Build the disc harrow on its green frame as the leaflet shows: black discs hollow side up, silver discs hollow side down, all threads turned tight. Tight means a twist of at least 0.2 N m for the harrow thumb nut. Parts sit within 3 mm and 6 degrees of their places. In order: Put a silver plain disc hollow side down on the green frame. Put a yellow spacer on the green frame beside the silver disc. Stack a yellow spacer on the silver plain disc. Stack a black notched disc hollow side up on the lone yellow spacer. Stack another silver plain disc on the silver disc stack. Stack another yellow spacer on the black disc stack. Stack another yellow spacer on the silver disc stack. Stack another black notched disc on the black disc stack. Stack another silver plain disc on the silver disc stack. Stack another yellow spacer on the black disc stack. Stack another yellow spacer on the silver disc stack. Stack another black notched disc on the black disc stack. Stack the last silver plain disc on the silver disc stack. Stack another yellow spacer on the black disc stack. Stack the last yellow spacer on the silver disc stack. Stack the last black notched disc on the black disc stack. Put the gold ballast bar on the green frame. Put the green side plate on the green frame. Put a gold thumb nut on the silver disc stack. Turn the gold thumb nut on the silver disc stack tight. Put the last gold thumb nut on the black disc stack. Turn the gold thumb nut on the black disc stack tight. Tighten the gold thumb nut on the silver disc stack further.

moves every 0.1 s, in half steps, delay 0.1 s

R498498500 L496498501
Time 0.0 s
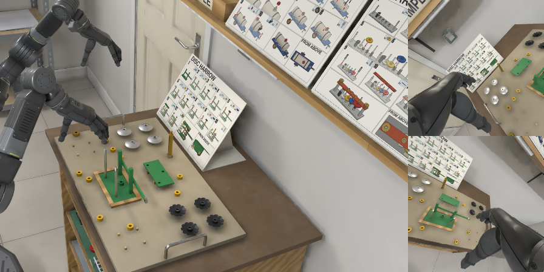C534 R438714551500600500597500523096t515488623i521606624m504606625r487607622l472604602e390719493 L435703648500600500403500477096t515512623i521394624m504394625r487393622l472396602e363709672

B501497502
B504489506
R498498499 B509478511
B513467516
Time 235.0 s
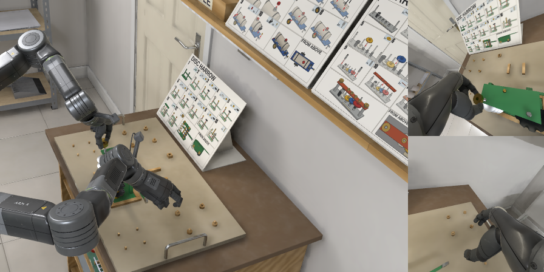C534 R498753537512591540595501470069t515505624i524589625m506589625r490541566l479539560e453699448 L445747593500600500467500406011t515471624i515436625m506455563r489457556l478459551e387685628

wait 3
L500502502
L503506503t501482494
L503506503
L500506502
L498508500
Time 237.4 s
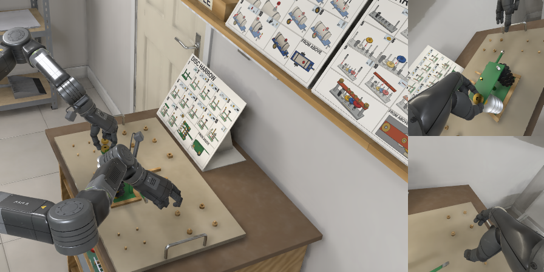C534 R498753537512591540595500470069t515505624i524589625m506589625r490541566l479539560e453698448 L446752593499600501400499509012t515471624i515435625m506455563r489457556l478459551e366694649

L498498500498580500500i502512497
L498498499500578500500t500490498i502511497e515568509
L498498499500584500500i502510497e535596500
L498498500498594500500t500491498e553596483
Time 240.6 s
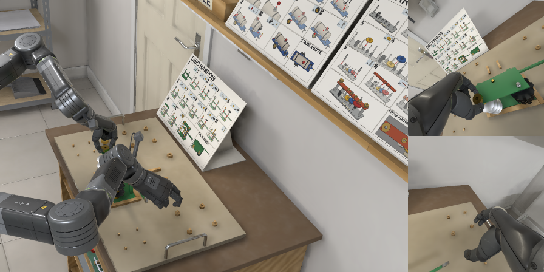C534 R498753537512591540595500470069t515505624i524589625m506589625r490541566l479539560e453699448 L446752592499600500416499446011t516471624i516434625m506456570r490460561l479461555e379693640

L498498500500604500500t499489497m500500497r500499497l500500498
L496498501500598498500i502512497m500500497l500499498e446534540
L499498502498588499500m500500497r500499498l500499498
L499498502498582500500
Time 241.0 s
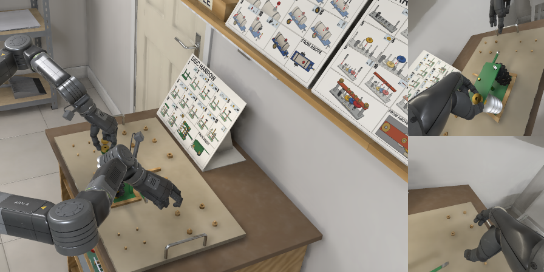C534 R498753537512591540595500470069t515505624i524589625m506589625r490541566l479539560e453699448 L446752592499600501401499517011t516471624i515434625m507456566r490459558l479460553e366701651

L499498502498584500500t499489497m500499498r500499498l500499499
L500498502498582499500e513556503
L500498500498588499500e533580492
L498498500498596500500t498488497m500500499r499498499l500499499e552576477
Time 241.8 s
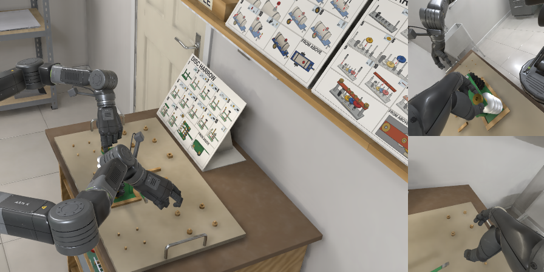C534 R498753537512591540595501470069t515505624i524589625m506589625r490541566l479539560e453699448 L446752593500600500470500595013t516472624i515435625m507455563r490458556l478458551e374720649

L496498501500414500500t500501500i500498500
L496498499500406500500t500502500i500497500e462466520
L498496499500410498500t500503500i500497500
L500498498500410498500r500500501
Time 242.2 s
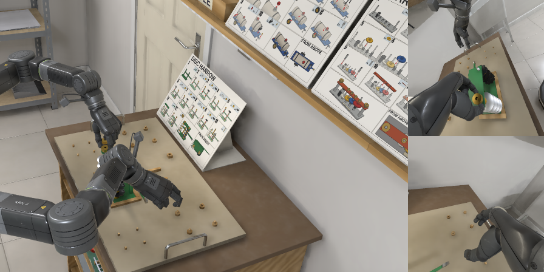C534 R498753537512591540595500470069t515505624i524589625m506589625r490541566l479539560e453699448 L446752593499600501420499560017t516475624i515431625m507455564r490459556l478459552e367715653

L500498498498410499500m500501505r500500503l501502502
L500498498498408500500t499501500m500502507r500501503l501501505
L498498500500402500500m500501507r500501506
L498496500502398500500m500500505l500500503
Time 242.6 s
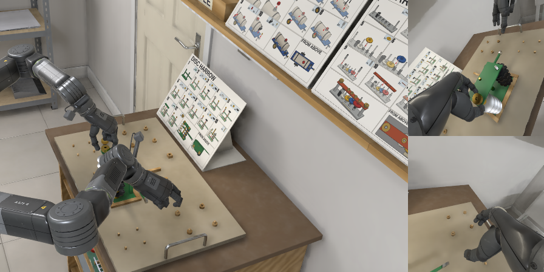C534 R498753537512591540595500470069t515505624i524589625m506589625r490541566l479539560e453699448 L446753592499600500400499497019t516477624i515429625m507457569r490460560l479461555e368709652

L498498499502392500500m500500502l500500502
L500498498500386500500t500497500i500503500m500500503r500500504l500501503e582476432
L500498498500388502500t500495500i500505500e575448420
L498498500502396501500i500505500e557432422
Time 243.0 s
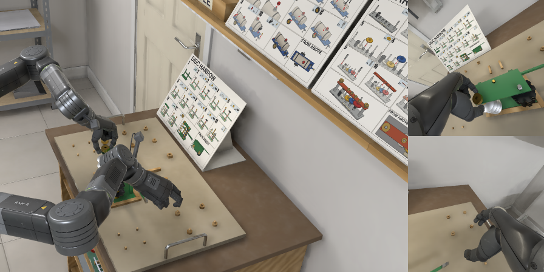C534 R498753537512591540595501470069t515505624i524589625m506589625r490541566l479539560e453699448 L447753592500600499433500426017t515475624i515431626m507457573r490460565l478461559e382704641

L496496501502434501500t500499500i500502500
L494496501500486502500t500497499i501505499m500500499r500499499l501499499
L494498501500546502500t500492498i501510497m500500497r500500497l501499498e475494525
L496498501500588500500t501489497i502513496l501500497
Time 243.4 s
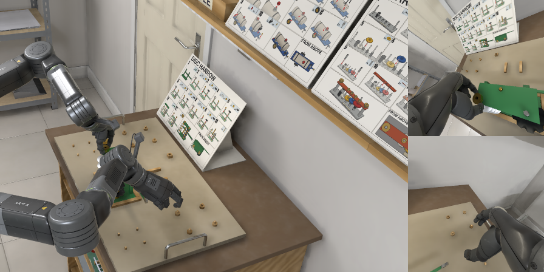C534 R498753537512591540595501470069t515505624i524589625m506589625r490541566l479539560e453699448 L447752592500600500460500409012t516471624i516433626m507457574r490460566l479461559e389696631

L496498501498608500500m500500497r500500497l500500497
L496498499498612500500t500489497i502512497m500500497r500500497e421518571
L496498499500612500500i501512497m500500497r500500497l500500498
L498498499500608498500m500500497r500500497l501499498
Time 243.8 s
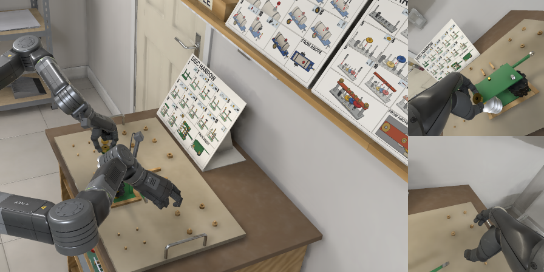C534 R498753537512591540595501470069t515505624i524589625m506589625r490541566l479539560e453699448 L446753593499600500407499463010t516470624i516434625m507457570r491460562l479461556e376698644

L498498500498600499500m500500497r500500497l501499498
L498496500498592499500
L498498500498586499500m500500497r499499498l500500498e481530515
L498498500498586500500
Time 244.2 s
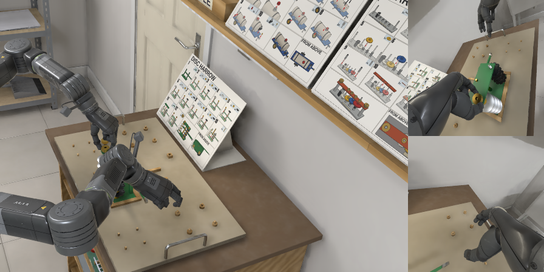C534 R498753537512591540595500470069t515505624i524589625m506589625r490541566l479539560e453699448 L446753593499600501404499527010t516470624i515434625m507457567r491460559l479460553e365705653

L500496498500586500500e520558497
L500498498500592500500m500499498r500499499l500499499e542584486
L498498500498600500500
L498498499498578499500
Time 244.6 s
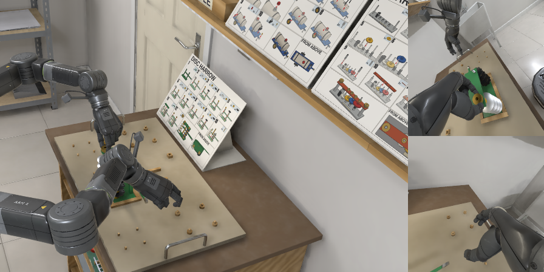C534 R498753537512591540595500470069t515505624i524589625m506589625r490541566l479539560e453699448 L446753593499600501448499585011t516471624i515435625m507456564r490459557l479459552e369717652

L498498499500538498500m500499499r500499499l500499499
hold
hold
Lt499488497i502510497r500499499
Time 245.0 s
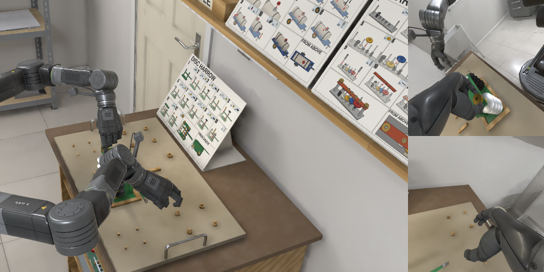C534 R498753537512591540595500470069t515505624i524589625m506589625r490541566l479539560e453699448 L446753593500600500471500596012t516472624i515435625m507455562r490458556l478458551e374721649

Lt500494499i501505499r500499500
L500496498500490500500t501500500i499500500r500501500
L500496498500454500500t501501500i500499500r500501500
L498498500502418500500t500501500i500498500
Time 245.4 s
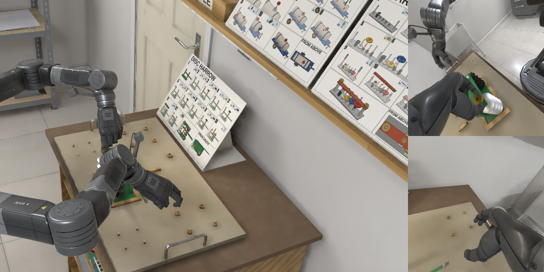C534 R498753537512591540595501470069t515505624i524589625m506589625r490541566l479539560e453699448 L447752592500600500464500593014t516474624i515435625m507455562r490458556l478458551e374721649

L496498501500406500500t500501500i500497500
L498498499500410498500t500502500i500497500
L498498499500410498500m500500501r500500501l500500501
L498498500500410500500i500498500m500501505r500502503l500502504
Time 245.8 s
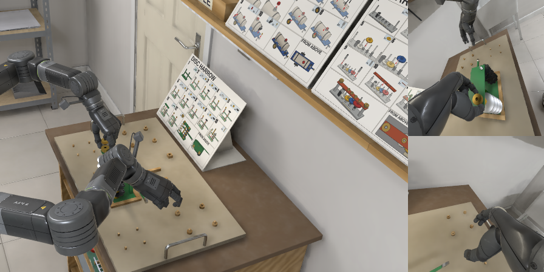C534 R498753537512591540595500470069t515505624i524589625m506589625r490541566l479539560e453699448 L446753592500600501418499558017t516475624i515432625m507455562r490459556l478458551e366716653

L498496500500406500500t500501500m500502507r500501506l500501503
L500496498500400500500m499502508l500501504
L500498498500392500500t499501500m499500506r500500503
L500498500502388500500m500500502r500500502
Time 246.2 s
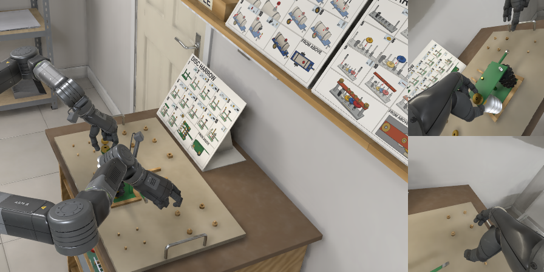C534 R498753537512591540595500470069t515505624i524589625m506589625r490541566l479539560e453699448 L446752592499600500402499481018t516476624i515430625m506457570r490460562l478459555e370710651

L498498500502388500500t500498500i500502500m500499503r500500504l501501504e581480435
L498498499500388500500t500495500i500505500e574452424
L498498499500392502500m500500502l501501503e558420420
L496496501502432501500t500496500i500505500e533430440
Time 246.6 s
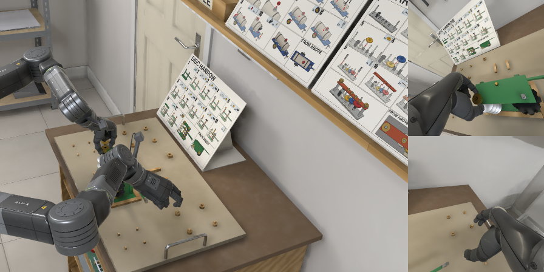C534 R498753537512591540595500470069t515505624i524589625m506589625r490541566l479539560e453699448 L447753592500600499439499421016t515475624i515431625m506456573r490460565l479461559e386704638

L496496501502480501500t500497499i500504499e506458476
L494498501500540502500t500494498i501508498m500500497r500500497l500500498e475472514
L494498501500586500500t500493498i501509497
L494498501500608500500t500492498i501510497m500500497l501500497
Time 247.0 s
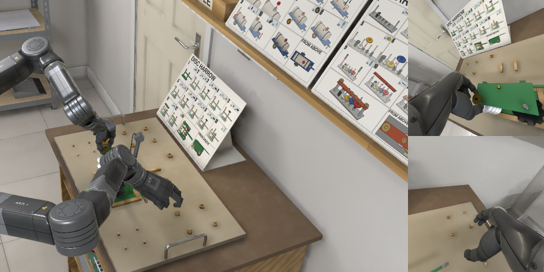C534 R498753537512591540595501470069t515505624i524589625m506589625r490541566l479539560e453698448 L447753592500600500454500411011t516471624i515433625m506457573r490460565l479461559e387693632

L496498501500612500500t499491498i501510497m500500497r500500497l501499497
L496496501500610500500t499490497i502511497m500500497
L496496501500606500500t499489497i502512497m500500497r499500497l500500498
L498496500498600499500m500500497r499500497l500500498
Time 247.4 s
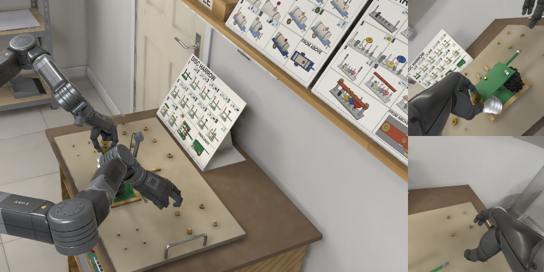C534 R498753537512591540595500470069t515505624i524589625m506589625r490541566l479539560e453698448 L446753592499600501402499480010t517470624i515434625m507456569r491460561l479460555e372697646

L499498502498592499500m500500497l500500498
L499496502498588499500m500500497r500499497l500499498
L500496502500586498500
L500496502500584498500t499489497m500499498l500499498e515552501
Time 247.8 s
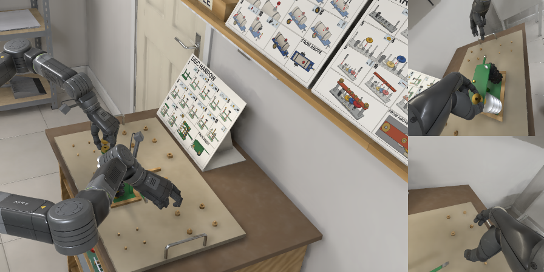C534 R498753537512591540595500470069t515505624i524589625m506589625r490541566l479539560e453698448 L446753592499600501408499539010t516470624i515434625m507456565r490460558l479460553e365705653

L500496500498588499500e533578492
L500498500498598500500m500499498r500499499l500499499e555584474
L500498500498588500500t499493498i501506498m500500499
L500498500498548499500t500499500i500501500m500500501r500500501l500500501
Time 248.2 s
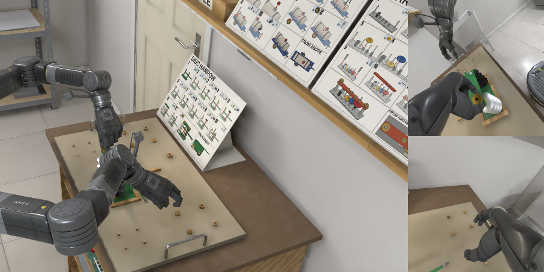C534 R498753537512591540595500470069t515505624i524589625m506589625r490541566l479539560e453699448 L446753593499600501451499587011t516471624i515435625m507455563r490459557l478459551e371719651

L500498498500498498500t500501500i500499500m500501501r500501501
L498496500500446500500i500498500
L498498500500414500500t499501500i500497500
L498498500500406498500t500501500i500497500
